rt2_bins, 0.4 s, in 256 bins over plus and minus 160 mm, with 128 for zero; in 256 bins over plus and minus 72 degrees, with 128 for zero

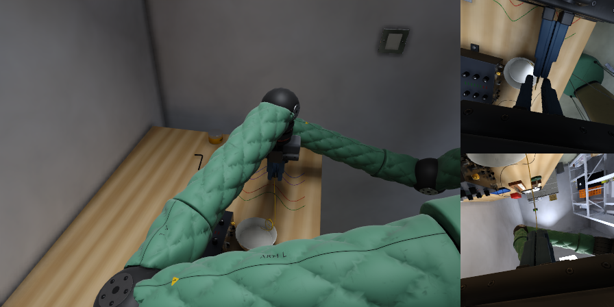R 620 183 187, -69 71 -14, -72 -70 0, 0. L 603 202 198, 1 -2 -100, -72 -69 0, 16. Camera 122 668 758, 67 -45 -59, -57 -82 -2

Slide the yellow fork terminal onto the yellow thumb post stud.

0 127 129 128 138 118 129 255 123 133 127 100 101 132 219
